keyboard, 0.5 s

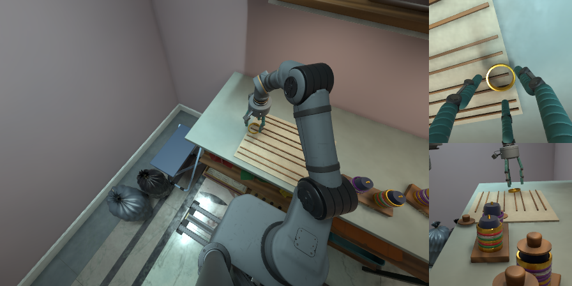R 224 728 526, 11 99 6, -99 11 6, 76. Base. Camera 788, 0 87 49, 100 0 0

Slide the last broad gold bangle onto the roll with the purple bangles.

> d1 f27 l1
